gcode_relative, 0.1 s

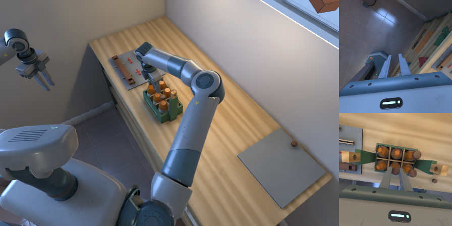R 670 17 183, 13 -9 -99, -61 -79 -1, 26. L 442 482 259, 0 0 -100, 100 0 0, 24. Base. Camera 12 -298 1034, 52 19 -83, 35 -94 0

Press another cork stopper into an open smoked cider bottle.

T1 G91 G1 X0.0 Y0.0 Z0.0 A0.0 B0.0 C0.0 S0.0
T2 G91 G1 X0.3 Y0.0 Z-0.1
